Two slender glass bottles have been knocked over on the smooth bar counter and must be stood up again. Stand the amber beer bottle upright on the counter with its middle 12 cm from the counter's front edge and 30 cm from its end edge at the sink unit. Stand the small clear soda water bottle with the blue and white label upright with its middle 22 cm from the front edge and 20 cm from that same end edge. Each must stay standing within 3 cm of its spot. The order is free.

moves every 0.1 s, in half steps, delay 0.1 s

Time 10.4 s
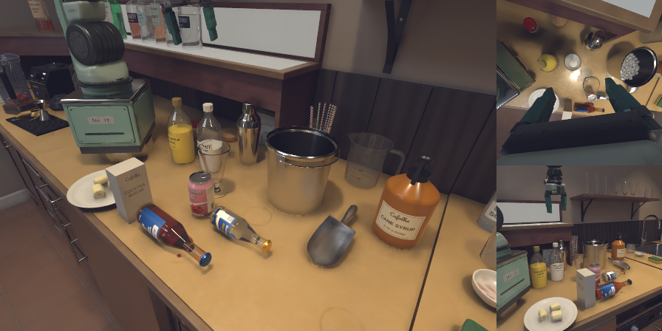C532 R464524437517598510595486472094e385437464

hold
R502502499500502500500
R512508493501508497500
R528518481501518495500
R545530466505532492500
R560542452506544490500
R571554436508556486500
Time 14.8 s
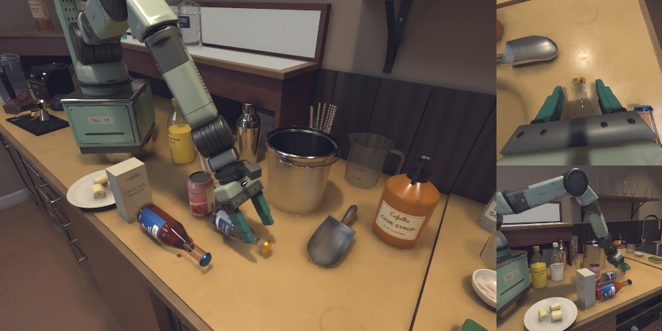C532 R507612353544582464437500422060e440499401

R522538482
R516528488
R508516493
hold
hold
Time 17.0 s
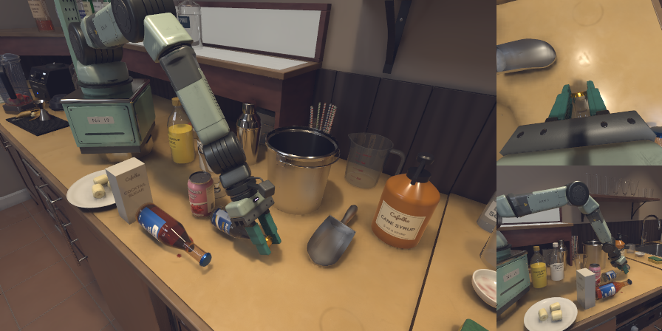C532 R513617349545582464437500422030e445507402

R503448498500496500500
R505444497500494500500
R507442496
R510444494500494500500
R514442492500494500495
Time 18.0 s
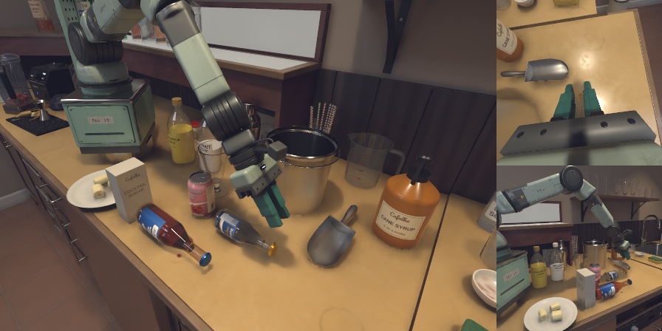C532 R516596347547582467443500418015e445493408

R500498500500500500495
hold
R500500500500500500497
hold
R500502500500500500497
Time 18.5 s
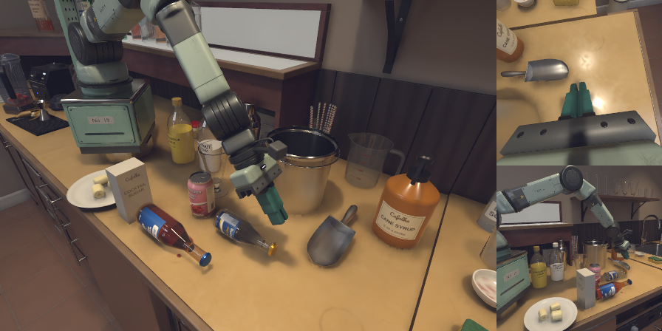C532 R516596347547582467443500418004e445493408

R495506503500502500540
R486516511500502500540
R475530520500504500540
R465544528500506500540
R472552524500508500535
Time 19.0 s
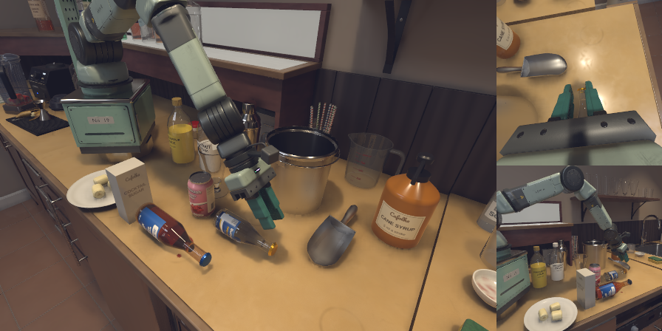C532 R512600350547582466441500419032e443493406

R491554508
R509552495
R517544485
R521538485
R520538483
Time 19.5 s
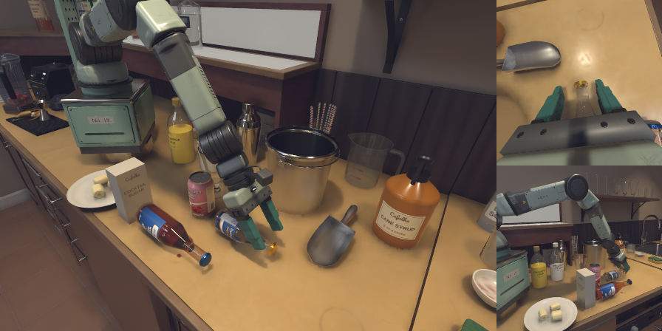C532 R512613350546582465439500421060e442501402

R520536486
R518528487
R513520490
hold
hold
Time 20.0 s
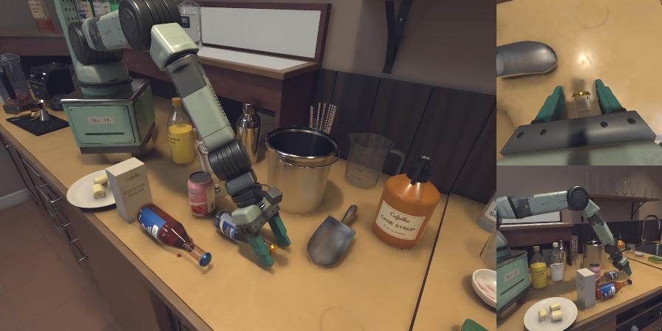C532 R516620347546582465439500421060e447512403

hold
R500500500500500500466
hold
hold
hold
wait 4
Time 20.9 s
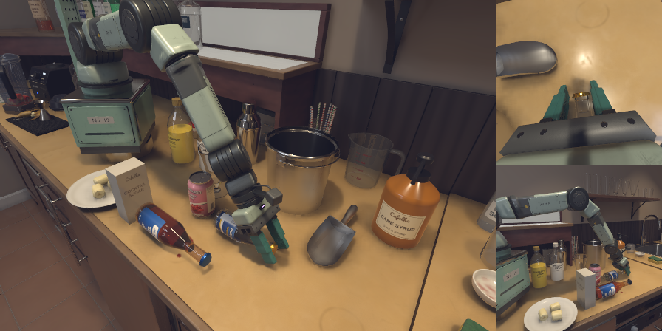C532 R516621347546582465439500421034e447512403

hold
hold
R500500500500500500495
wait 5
R500484500
R500468500
R501456497
R502454499
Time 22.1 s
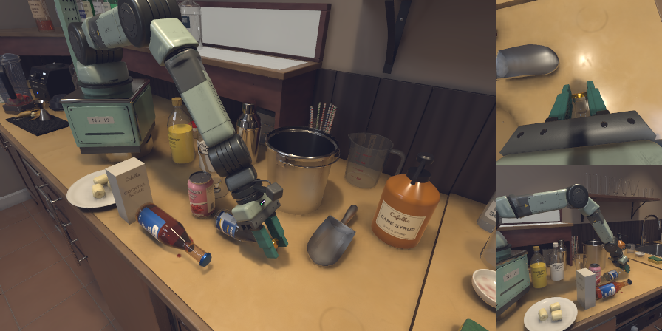C532 R516617347546582465439500421030e447510403

R503450498
R505444497
R505444497
R506440494
R510440494
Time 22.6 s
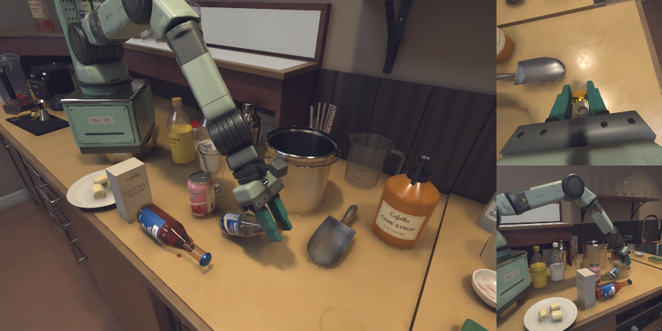C532 R517603346546582465439500421030e448500408

R514438489
R519444489
R520446486
R521456485
R523464484
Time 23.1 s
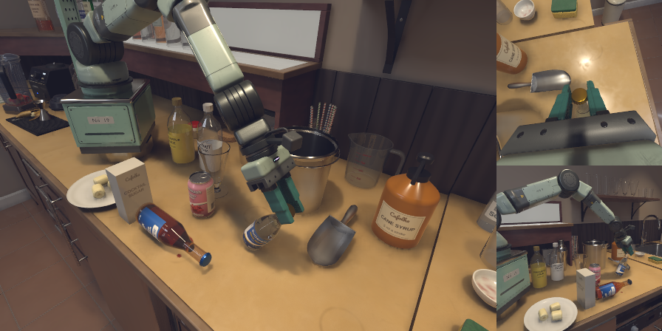C532 R522589343546582465439500421030e451495415

R523472484
R525474483
R524482481
R524488486
R521492485
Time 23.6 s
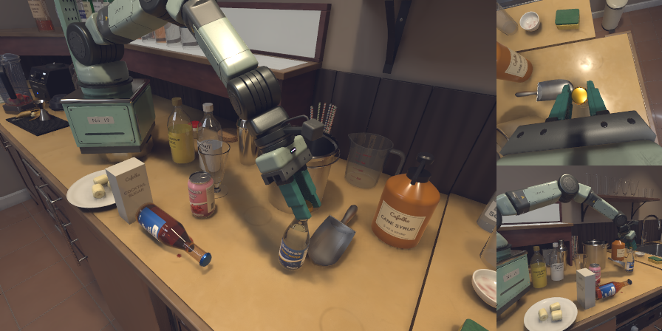C532 R528583339545582465439500421030e455499417

R518494487
R516496488
R514496489
R510498494
hold
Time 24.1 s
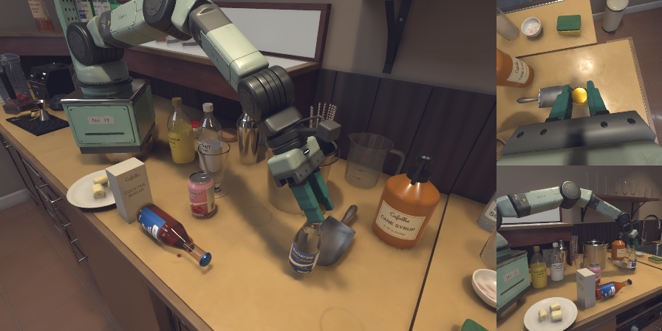C532 R532582336545582465439500421030e456506415

hold
hold
R500502500496500498500
R502506499492500495500
R502512499492500495500
R500516500494500494500
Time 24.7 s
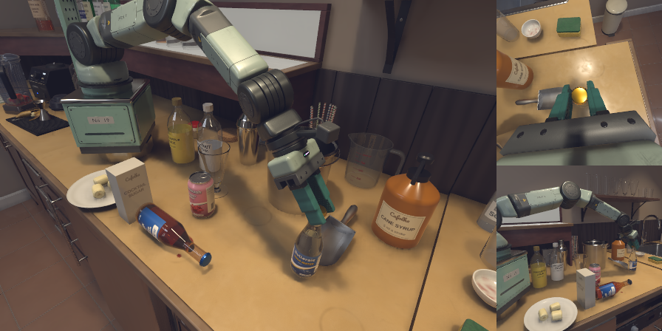C532 R533583336547580463439499421030e456506416

R497518499
R498512501
R501506502
hold
hold
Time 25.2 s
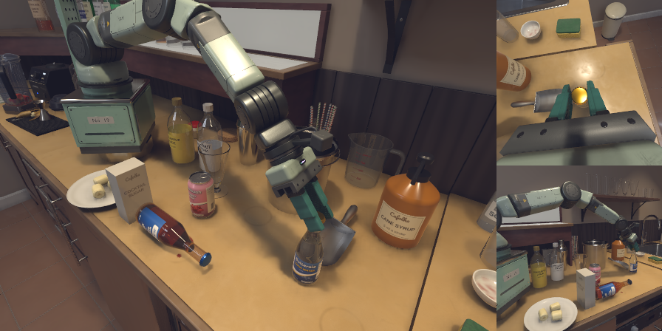C532 R533586336549578461439499421030e456506415

hold
R500502500500500500520
hold
hold
hold
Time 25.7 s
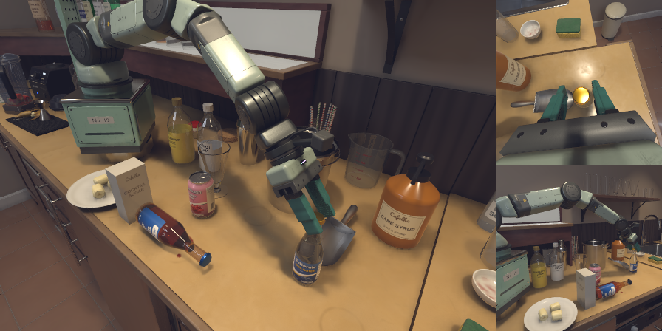C532 R533586336549578461439498421050e456507415

R497494502500500500540
R493484504500500500540
R489468509500500500530
R485454514
R481444516
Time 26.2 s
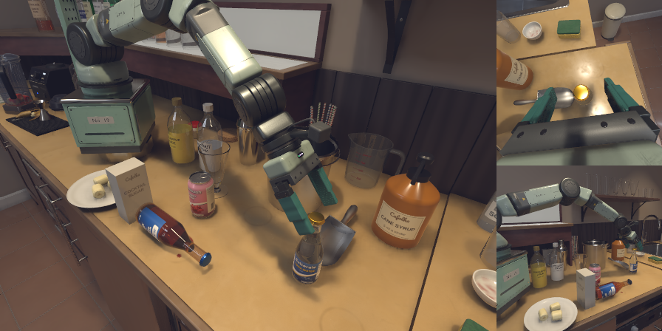C532 R531582337549578461439498421090e455503416

R480442517
R480450514e482448513
R487466510e486464508
R491480505
hold
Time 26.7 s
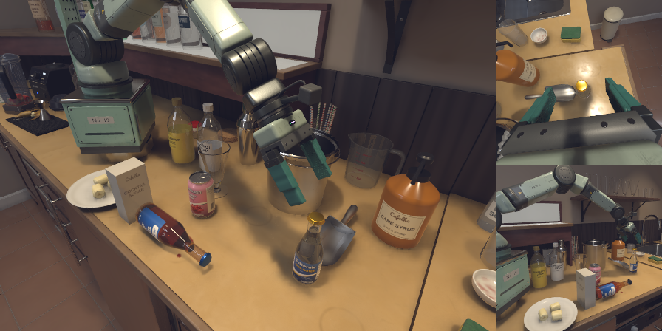C532 R527570340549578460439498421094e451489420

hold
hold
R485504502
R465510504
R442516504500502500500
R423524508501502502500
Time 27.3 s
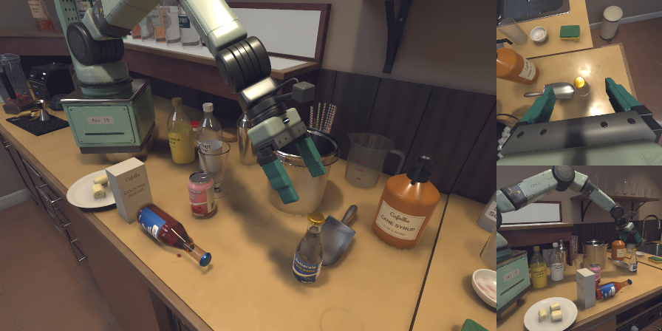C532 R523570341549578461439498421094e449486419

R410530509504502502500
R404534511
R401538510504500502500
R399540511
R407544512504500502500
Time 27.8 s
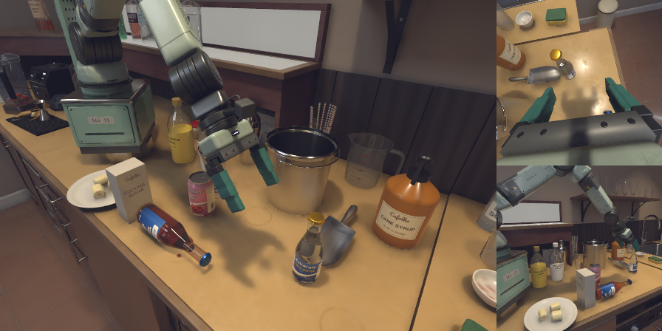C532 R501578343547579461438499422094e431476409

R405546508504502502500
R412554508
R415560506504500502500e418530444
R434566507504500502500e442540453
R451568504
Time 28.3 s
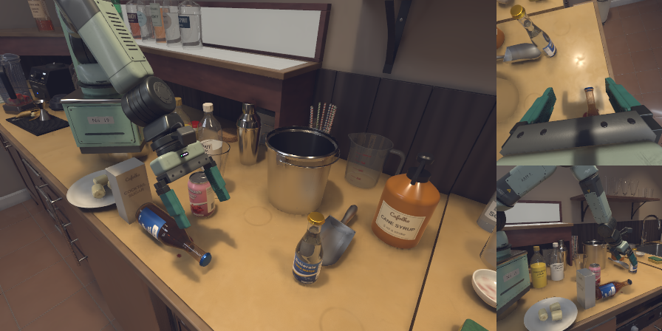C532 R477591345545581463437499422094e407479393

R474558499
R492540498
R502520499
hold
R500502500
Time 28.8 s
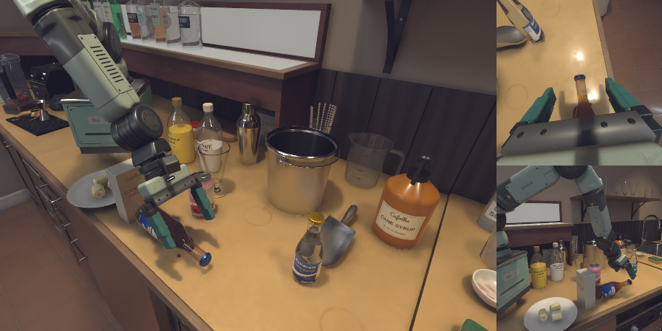C532 R471603345545582464437500422094e401489385

hold
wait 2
R508512493501500502466
R516526488
R525542483500502500500
R526552477
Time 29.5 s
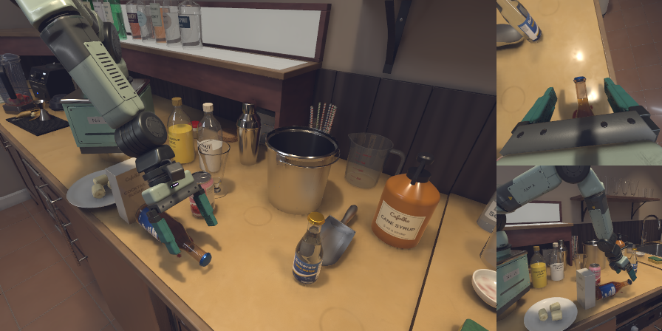C532 R473607344544582464437500422083e403491385

R526552477
R524544481
R520536483
R515526486
R508514493
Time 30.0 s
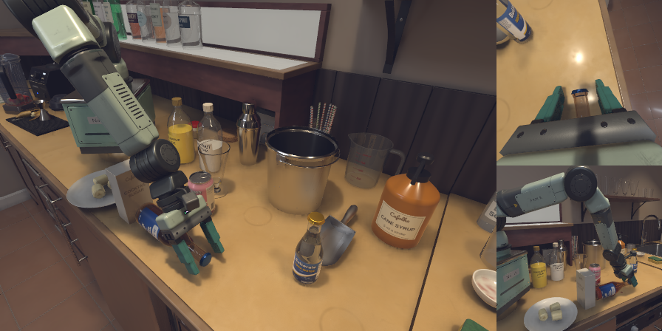C532 R479619339544582464437500423060e410504382

hold
R500500500
R500500500500500500462
hold
hold
hold
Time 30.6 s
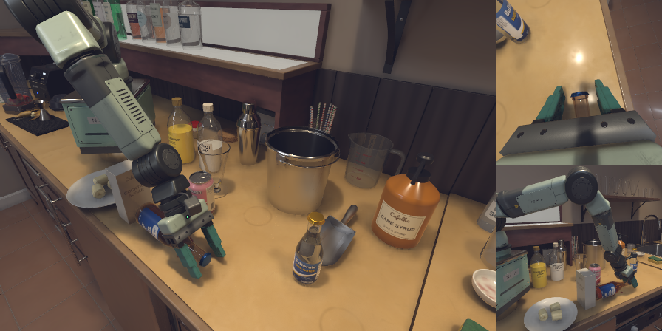C532 R480620338544582464437500423050e411506381

hold
hold
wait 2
R502480499
R502460499
R502444499
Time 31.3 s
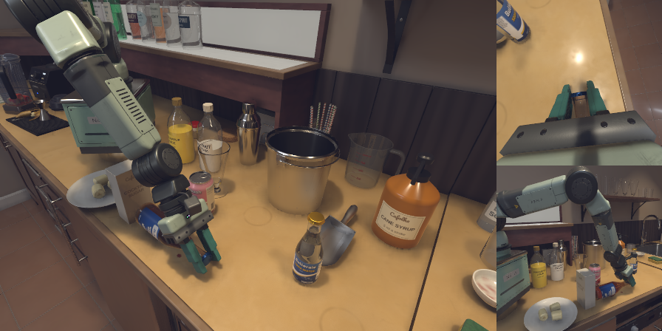C532 R480619338544582463437500423030e411505382

R501440502
R503436501
R502434499
R506428499
R508424498
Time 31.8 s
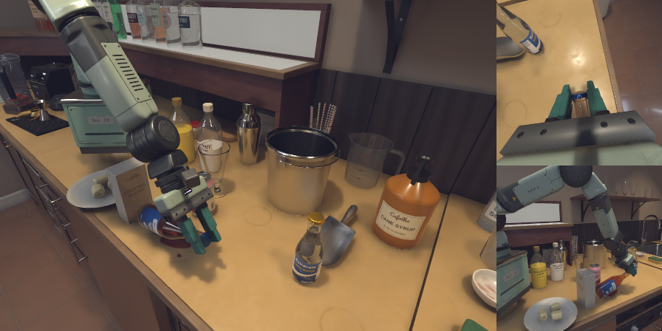C532 R480604338544582463437500423031e412491387

R511422498
R512422497
R517424497
R520426495
R522436494
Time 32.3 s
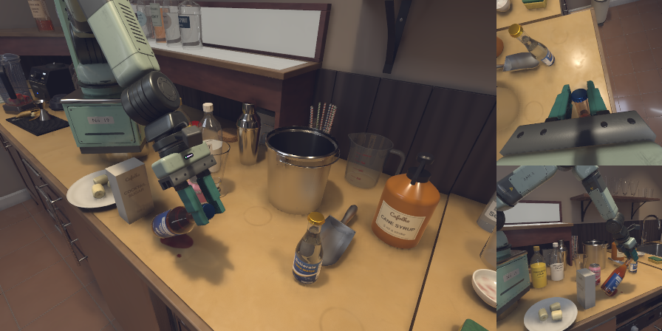C532 R483584338545582463437500423031e419476400

R525440495
R526450494e526486531
R528456492e523494523
R526468494e523500519
R527472495e524502516
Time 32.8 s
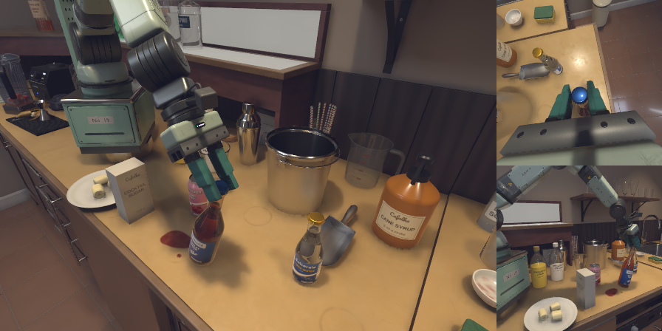C532 R490570336544582464437500423030e427471409

R525480495e522506513
R522484494e522508510
R523490496
R523492496
R519496496499500498490
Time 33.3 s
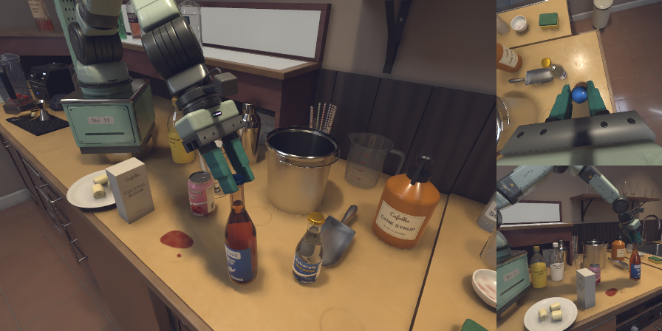C532 R496566335544582464437500423030e432473413

R516494495
R510496497
hold
R500498500
hold
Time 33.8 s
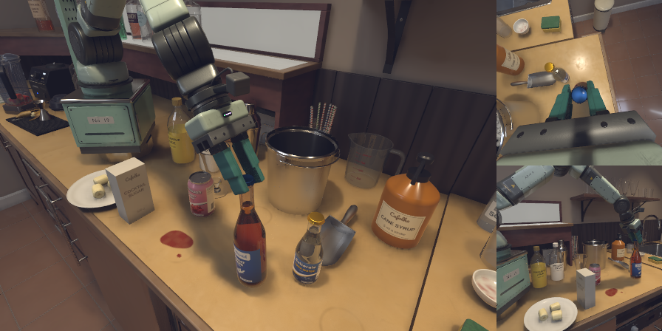C532 R500565334544582464437500423030e435475413

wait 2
R498502501502500503500
R498508501504500507500
R499512503506500510500
R501514502505500509500
R500516500503500505500
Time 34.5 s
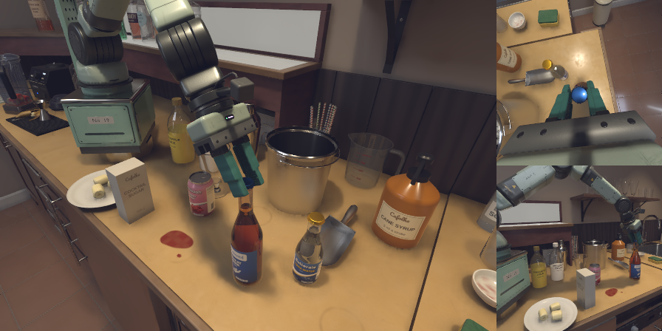C532 R500567334540585466437499423030e438477414

R500514500
R499506498500500500500
hold
R498500501
hold
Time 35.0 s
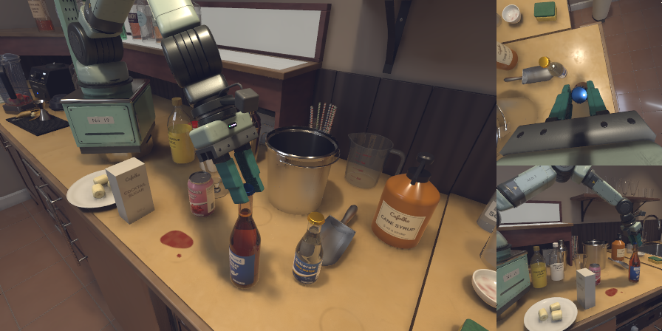C532 R500570334538587468437499423030e439479413

R501502502501500502520
hold
R498502501
R498502501
hold
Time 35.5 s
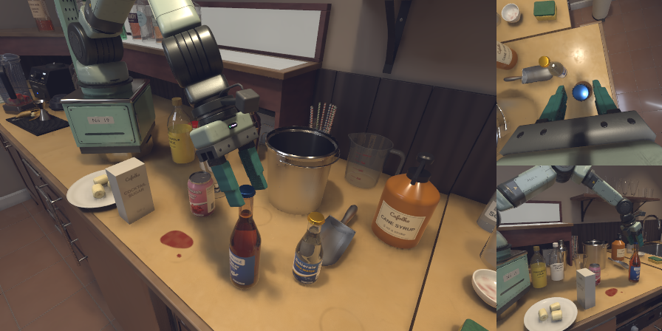C532 R500570334538587468437499423050e440479413

hold
R498498501500500500540
R495484503500500500540
R489466509500500500530
R483444515
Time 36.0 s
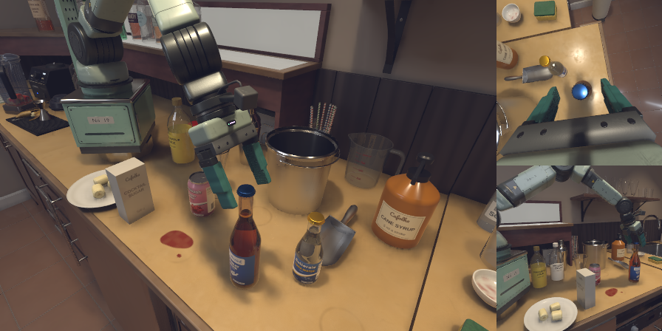C532 R499569335538587468437499423086e439479414

R478428518499500498500
R476414522495500496500
R474410523494502494500
R476410522495502491500
R478418518495502491500
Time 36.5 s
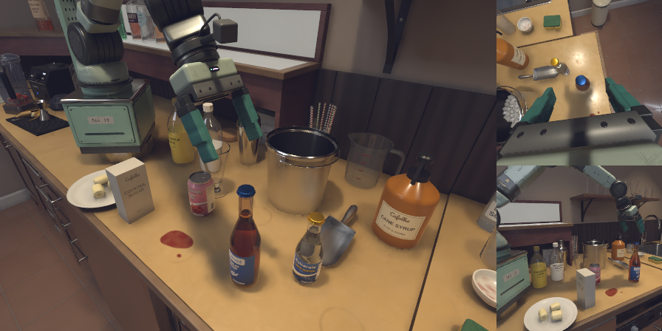C532 R494551339540585466436499423094e432465422

R483436515496500493500
R490456511497500495500
R494480506
R498494501
R500500500
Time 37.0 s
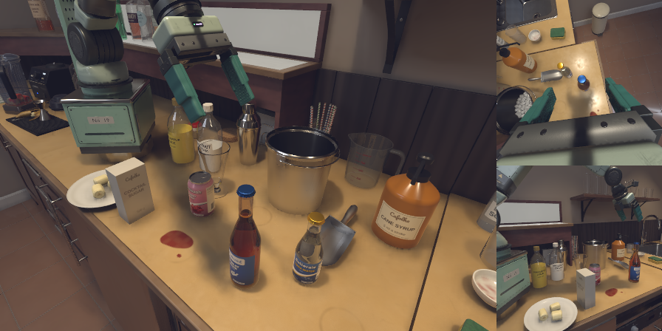C532 R490536343545581462436500423094e425456429

hold
hold
hold
hold
hold
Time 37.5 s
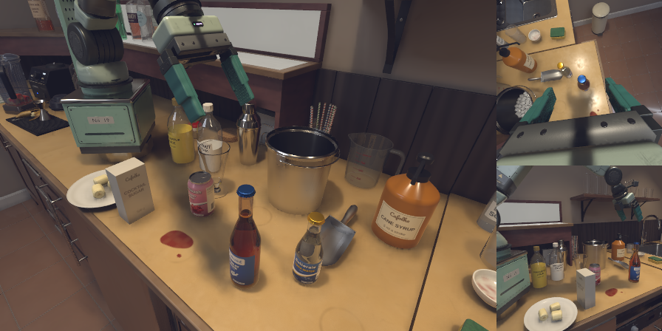C532 R490536343545581463436500423094e425456429

hold
hold
hold
hold
hold
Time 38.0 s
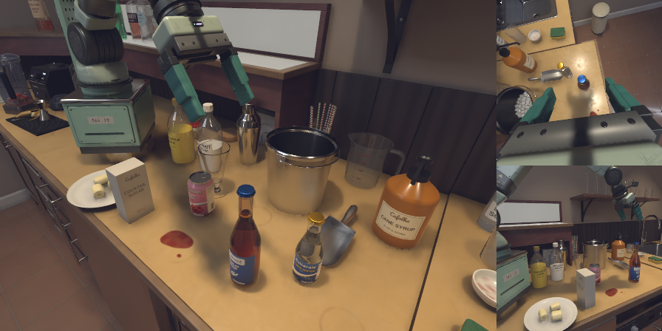C532 R490536343545581463436500423094e425456429

done
